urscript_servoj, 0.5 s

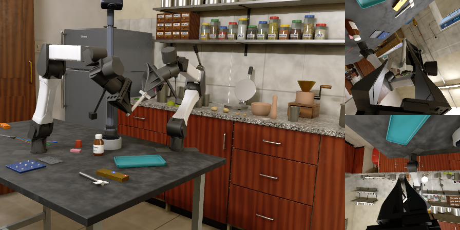R joints 43 16 74 70 38 -77, 285 52 212, -38 72 -58, -81 -56 -17, 11. L joints 38 -52 125 41 65 -52, 225 122 270, 40 -84 -38, 79 10 61, 70. Camera 1540 -62 412, -96 22 -16, 21 98 4
servoj([0.7431, 0.2878, 1.2902, 1.2174, 0.6687, -1.3452]) # right
rq_move(219) # right
servoj([0.6574, -0.9086, 2.1880, 0.7183, 1.1394, -0.9059]) # left
rq_move(16) # left

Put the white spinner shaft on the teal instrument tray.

rq_move(236) # right
servoj([0.7899, -0.9856, 2.2602, 0.5799, 1.5440, 0.1239]) # left
